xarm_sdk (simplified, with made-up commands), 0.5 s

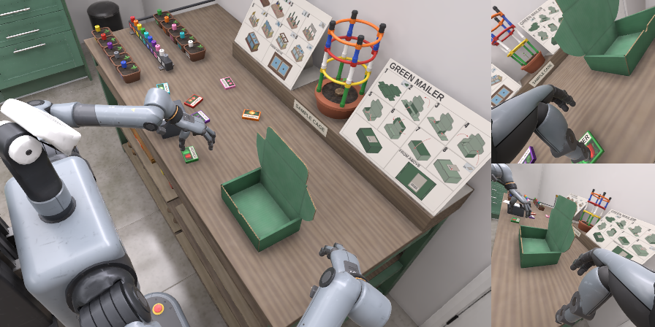R 533 -293 950, -8 29 -95, 71 69 15, 78, tips 17 -1 124, 28 94 125, 6 94 125, -13 40 66. L 474 320 875, 0 -2 -100, -93 37 -1, 79, tips 16 1 123, 28 -94 125, 6 -95 124, -13 -40 67. Base. Camera 144 -531 1819, 35 56 -75, 86 -51 2
right.set_servo_cartesian([533.2, -292.8, 950.0, 170.8, -15.0, 136.4])
right.set_gripper_position(689)
right.move_thumb(16.7, -0.6, 123.8)
right.move_index(27.8, 93.6, 125.2)
right.move_middle(5.6, 93.8, 124.8)
right.move_ring(-13.1, 40.0, 66.3)
left.set_servo_cartesian([473.9, 319.7, 875.4, -179.5, -1.0, -111.4])
left.set_gripper_position(703)
left.move_thumb(16.5, 1.5, 123.5)
left.move_index(27.9, -94.3, 124.8)
left.move_middle(5.6, -94.7, 124.4)
left.move_ring(-13.1, -40.4, 66.5)
base.move(0.0, 0.0, 0.0)

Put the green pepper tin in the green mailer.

right.set_servo_cartesian([532.9, -292.9, 949.9, 170.9, -15.0, 136.4])
right.move_thumb(16.8, -0.5, 123.8)
right.move_index(28.1, 93.1, 124.8)
right.move_middle(5.6, 93.6, 124.7)
right.move_ring(-13.1, 40.0, 66.4)
left.set_servo_cartesian([460.2, 355.4, 864.6, -180.1, -0.7, -99.0])
left.move_thumb(16.6, 1.4, 123.5)
left.move_index(27.6, -94.6, 124.7)
left.move_middle(5.6, -94.9, 124.4)
left.move_ring(-13.1, -40.4, 66.6)
base.move(-0.1, 0.0, 0.0)
